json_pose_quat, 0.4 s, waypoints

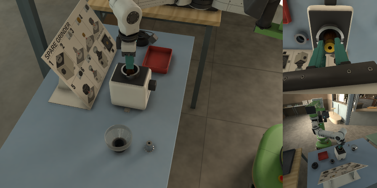R 847 374 206, 0 0 -100, -43 90 0, 24. Camera 424 1096 981, 30 -58 -75, -89 -46 0
{"arm": {"position": [0.847, 0.374, 0.206], "rotation": [0.000, 0.221, -0.975, 0.001], "gripper": 0.024}}

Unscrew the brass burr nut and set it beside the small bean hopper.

{"arm": {"position": [0.833, 0.393, 0.238], "rotation": [0.000, 0.144, -0.990, 0.001], "gripper": 0.013}}
